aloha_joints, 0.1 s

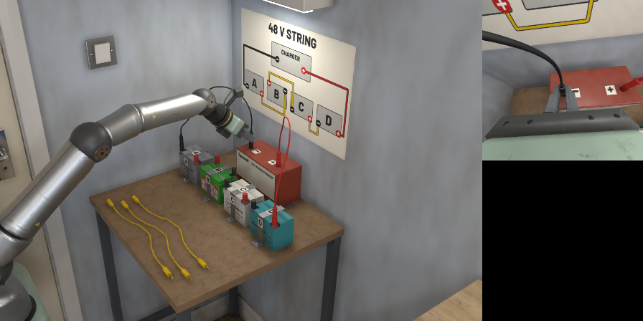R joints 5 44 23 55 -31 39 22, 842 68 969, 71 1 -70, 0 -100 -1, 11. Torso joints 333. Camera -4 -1161 1722, 48 73 -49, 83 -56 -1
[0.088, 0.771, 0.402, 0.967, -0.537, 0.686, 0.378, 0.10, 0.333]

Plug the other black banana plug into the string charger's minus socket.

[0.084, 0.794, 0.400, 0.955, -0.535, 0.702, 0.371, 0.00, 0.332]
